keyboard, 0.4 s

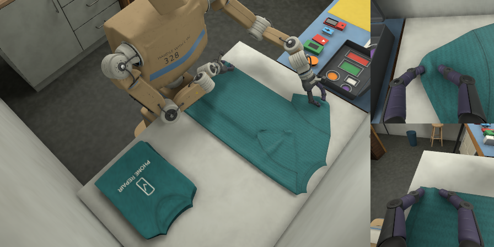R 147 1149 995, 48 57 67, 81 0 -59, 29, tips 0 -24 146, 0 21 146. L 560 1148 745, 53 70 -48, -67 0 -74, 27, tips 0 20 146, 0 -24 146. Base. Camera 1163, -5 87 49, 100 6 0

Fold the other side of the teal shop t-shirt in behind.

R> d3 s4 x13 thumb 0 5 0 index 0 -5 0 L> a4 s5 x13 thumb 0 -6 0 index 0 2 0
